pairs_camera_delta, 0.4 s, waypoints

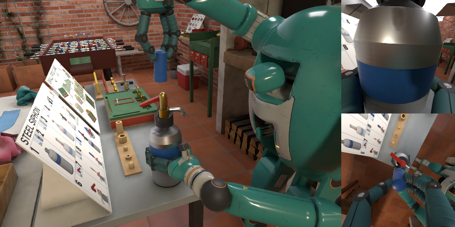R -28 -140 544, 4 90 44, 69 -34 64, 21, tips 0 -19 145, 12 18 146, -12 21 146. L -24 108 717, -55 -34 76, 83 -27 48, 73, tips 0 45 145, 12 -45 146, -12 -45 146. Base. Camera 501, -4 -90 -43

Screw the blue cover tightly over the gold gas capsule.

R: position x=+7 y=+19 z=-8 rotation rx=-0.8 ry=-7.6 rz=-3.6 grip=-14 thumb thumb_x=+0 thumb_y=+12 thumb_z=-4 index index_x=+0 index_y=-8 index_z=-3 middle middle_x=+0 middle_y=-10 middle_z=-3 | L: position x=+0 y=-1 z=+0 rotation rx=+0.4 ry=-0.3 rz=+0.2 grip=-15 thumb thumb_x=+0 thumb_y=-26 thumb_z=-4 index index_x=+0 index_y=+25 index_z=-4 middle middle_x=+0 middle_y=+25 middle_z=-4 | base forward=+0 left=+0 turn_left=+0.0
